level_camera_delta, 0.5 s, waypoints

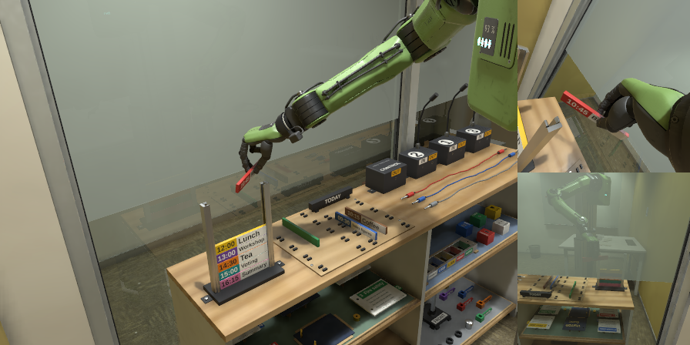R -47 449 1036, -23 96 17, -90 -28 33, 3, tips 15 38 125, 24 56 125, 6 56 126, -10 38 58. Base. Camera 698, -3 41 91, 100 7 0

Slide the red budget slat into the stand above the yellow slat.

R479460409491554494497t501515495i498492497m500492496r500501500 B500500500
